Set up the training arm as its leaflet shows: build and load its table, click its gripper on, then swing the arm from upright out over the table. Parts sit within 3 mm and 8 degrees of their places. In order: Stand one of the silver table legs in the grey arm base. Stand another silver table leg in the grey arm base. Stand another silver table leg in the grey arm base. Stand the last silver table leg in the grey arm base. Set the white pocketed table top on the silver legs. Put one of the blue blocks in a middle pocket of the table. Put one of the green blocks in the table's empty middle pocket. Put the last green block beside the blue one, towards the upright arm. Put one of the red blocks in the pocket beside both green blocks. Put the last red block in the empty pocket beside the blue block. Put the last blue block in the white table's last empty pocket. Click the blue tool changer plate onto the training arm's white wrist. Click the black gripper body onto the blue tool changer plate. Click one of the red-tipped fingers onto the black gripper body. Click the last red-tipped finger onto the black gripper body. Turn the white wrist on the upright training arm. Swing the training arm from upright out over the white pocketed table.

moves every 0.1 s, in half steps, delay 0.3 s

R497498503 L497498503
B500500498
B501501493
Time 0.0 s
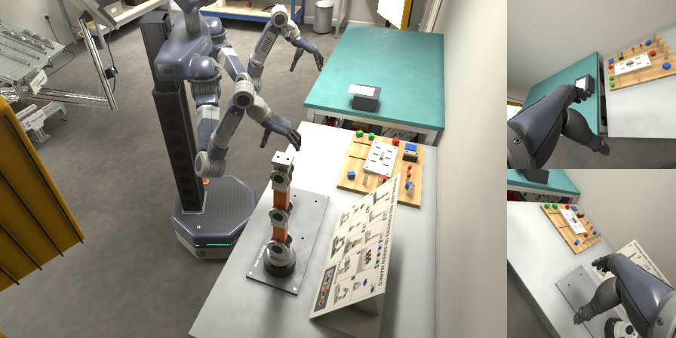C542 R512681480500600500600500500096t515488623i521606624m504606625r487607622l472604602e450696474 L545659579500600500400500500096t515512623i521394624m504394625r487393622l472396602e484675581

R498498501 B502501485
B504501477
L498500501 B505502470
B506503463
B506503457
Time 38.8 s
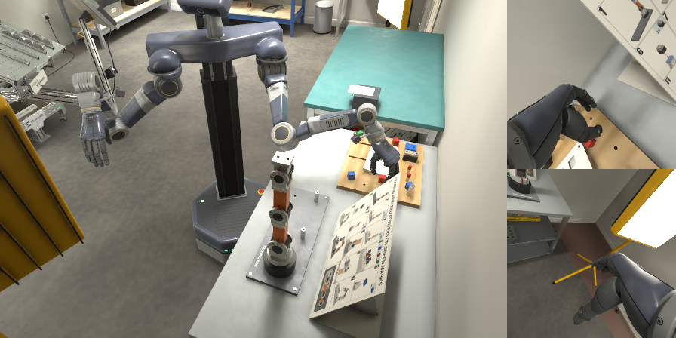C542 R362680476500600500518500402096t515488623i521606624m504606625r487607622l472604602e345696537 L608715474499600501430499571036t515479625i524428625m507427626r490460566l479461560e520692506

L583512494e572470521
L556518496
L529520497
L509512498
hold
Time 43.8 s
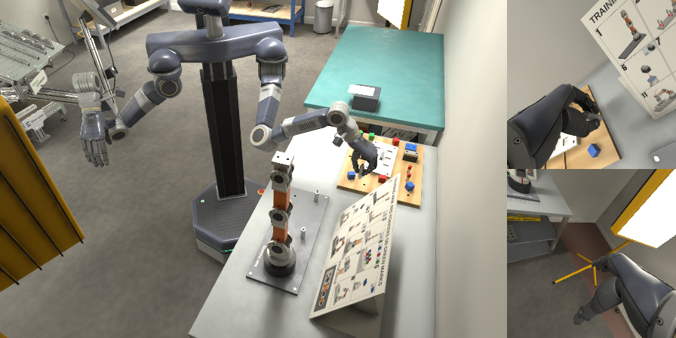C542 R362680476500600500518500402096t515488623i521606624m504606625r487607622l472604602e345696537 L580708473501600500407501538008t516466625i524444625m507441626r490457556l478458551e494698511

L400522507501480502500e442522550
L403526507501480502500e449522552
L401528506501478502500
L403534504501478502500
L410540507501480502500
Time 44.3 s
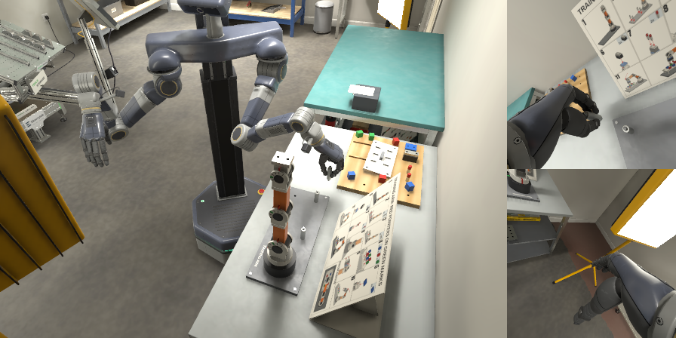C542 R362681476500600500518500402096t515488623i521606624m504606625r487607622l472604602e345696537 L552712475501600500402501519008t516466625i524444625m507441626r490457556l478458551e477704525

L430550506501486502500
L454558504501490502500
L478552502
L494538502
L501518502
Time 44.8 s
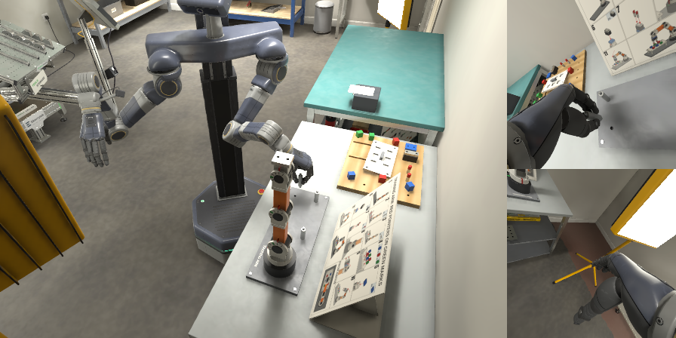C542 R362681476500600500518500402096t515488623i521606624m504606625r487607622l472604602e345696537 L529723475501600500400501502008t516466625i524444625m507441626r490457556l478458551e471710538

hold
hold
hold
hold
hold
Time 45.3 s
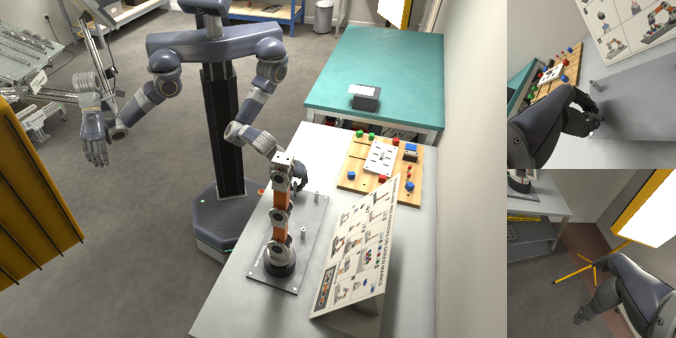C542 R362681476500600500518500402096t515488623i521606624m504606625r487607622l472604602e345696537 L528730475500600501400500501008t516466625i524444625m507441626r490457556l478458551e471712541

hold
L503500503
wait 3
L504502499506500501500
L506506498511500504500t499490497i499502500
L504508499
L503512500e496496498
L501514502500500500500
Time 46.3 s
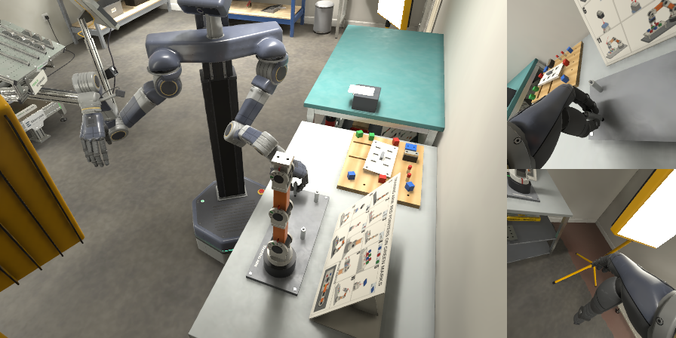C542 R362680476500600500518500402096t515488623i521606624m504606625r487607622l472604602e345696537 L528731475499600505400499501008t516466625i524444625m507441626r490457556l478458551e472711538

L500512503
L501510504
L501506502
L501502502
hold
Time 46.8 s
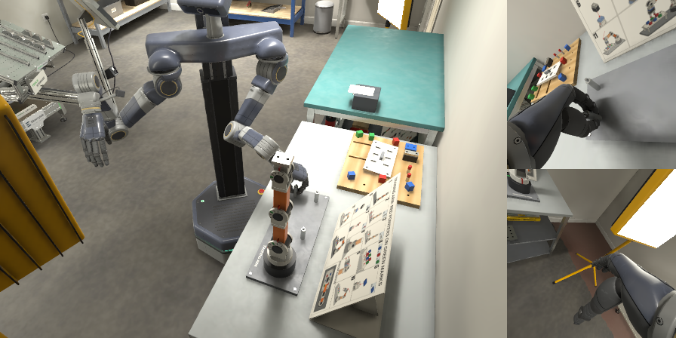C542 R362681476500600500518500402096t515488623i521606624m504606625r487607622l472604602e345696537 L528734475498600506400498500008t515465625i524443625m507441626r490457556l478458551e471711539

hold
Lt500495499i500502500m500503499
L501498502t500499500i500500501m500501500
Lt500502500i500498500m500498500
Lt500503500i500497500m500497500
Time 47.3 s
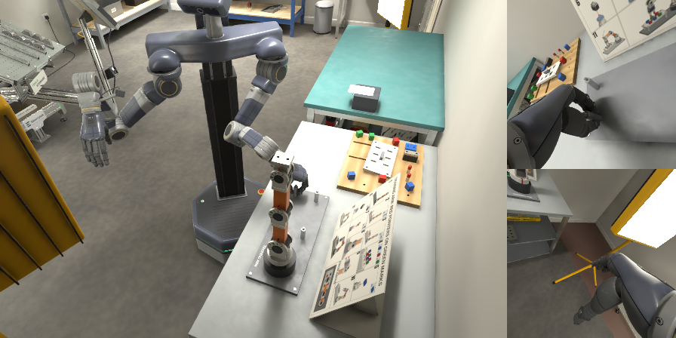C542 R362681476500600500518500402096t515488623i521606624m504606625r487607622l472604602e345696537 L528734475498600506400498500008t515466625i524443625m507441626r490457556l478458551e471711539

Lt500504499i500496499m500496499
L503500503t500507500i500491500m500493500r500501502l500501501
Lt500505500m500494500r500500504l500501504
L501496502t500502500i500496500m500498500r500501504l500501503
L501482502t500505500i500494500m500495500l501501505
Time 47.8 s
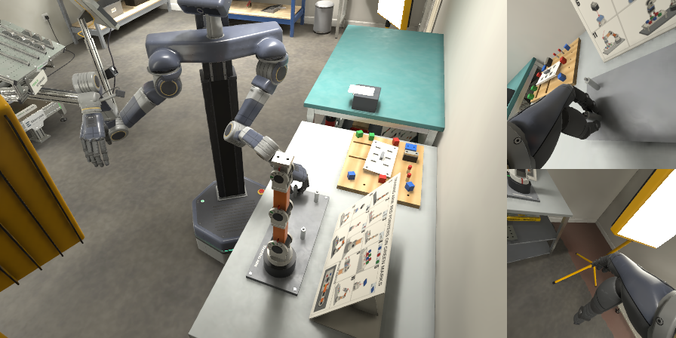C542 R362681476500600500518500402096t515488623i521606624m504606625r487607622l472604602e345696537 L528734475498600506400498500016t515470624i524440625m507437626r490457556l478458551e471711539

L501464502r500503504l501501504
L503442503i500495500r500502504l501501504
L507424505r500501504
L527418514501504502500r500500502
L550426526500508503500r500500502l500500501
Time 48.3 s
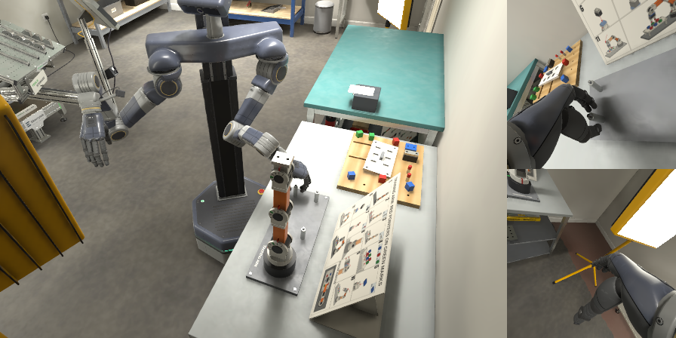C542 R362681476500600500518500402096t515488623i521606624m504606625r487607622l472604602e345696537 L528727475498600506400498501033t515477625i524429626m507429626r490460563l479461558e470709536

L573448539498510501500e513484469
L588470544498510501500
L592488546498512501500
L595500546498512501500
L596506548498512501500
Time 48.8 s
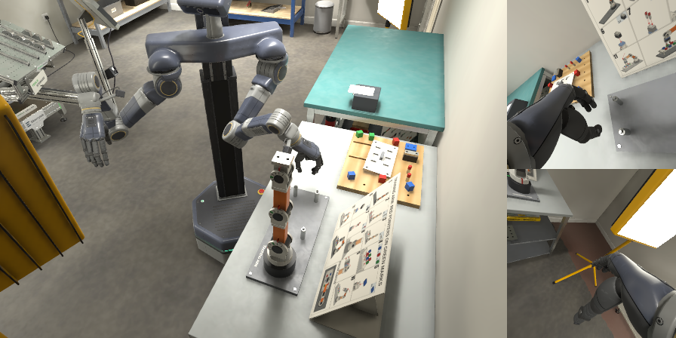C542 R362681476500600500518500402096t515488623i521606624m504606625r487607622l472604602e345696537 L543710483497600505400497507035t515478625i524428626m507428626r490460566l479461560e473703527

L595510549498512501500
L593512548498512501500e551496471
L593512548498512501500
L593510548498512501500
L593512548498512501500
